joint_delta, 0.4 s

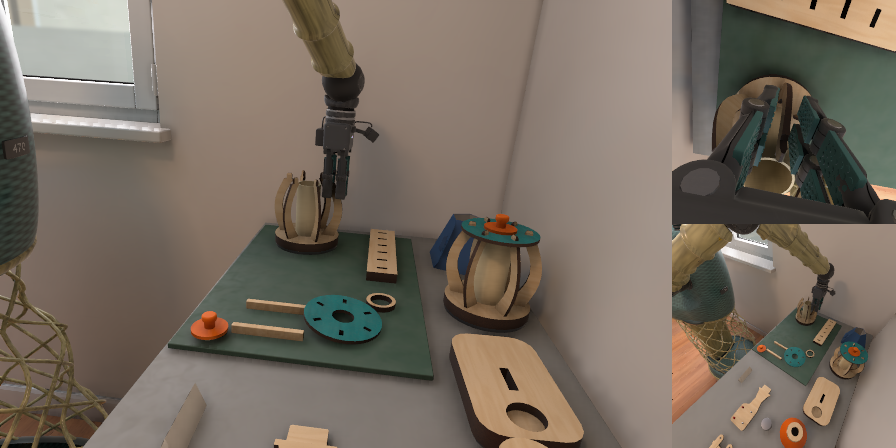R joints 125 -9 45 84 -39 -55 75, 722 226 151, -1 -1 -100, -25 -97 1, 22. Torso joints 601. Camera 624 -708 389, 11 94 -32, 99 -9 7

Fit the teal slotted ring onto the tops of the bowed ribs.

R527508512496520471488500
